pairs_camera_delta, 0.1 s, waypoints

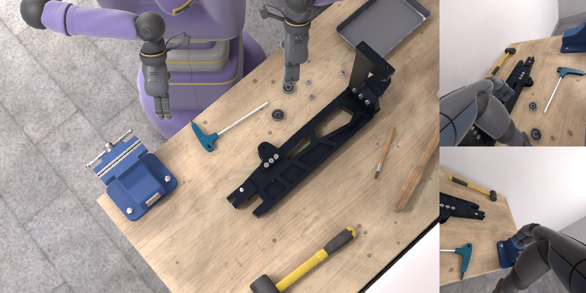R -135 -126 1610, 8 33 94, -4 94 -33, 83, tips 17 -11 104, 26 92 107, 7 92 107. L 169 -214 1640, -8 23 97, -16 -96 21, 83, tips 17 11 104, 26 -92 107, 7 -92 107. Camera 1672, -8 -34 -94

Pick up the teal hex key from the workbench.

R: position x=+0 y=+0 z=+0 rotation rx=-0.1 ry=+0.1 rz=-0.1 | L: position x=-4 y=+6 z=+0 rotation rx=-0.2 ry=+1.3 rz=-2.8
